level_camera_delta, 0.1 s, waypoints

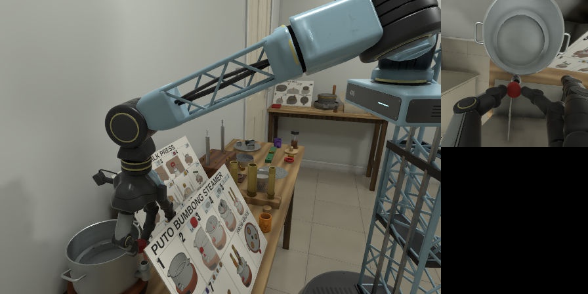R -188 403 512, -9 100 3, 30 0 95, 25, tips 0 -26 176, 30 100 175, 0 22 178, -30 100 175. Base. Camera 605, 0 34 94, 100 1 0

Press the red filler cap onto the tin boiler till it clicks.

R503516506500500500484t500512496i500500500m500484495r500500500 B500500500
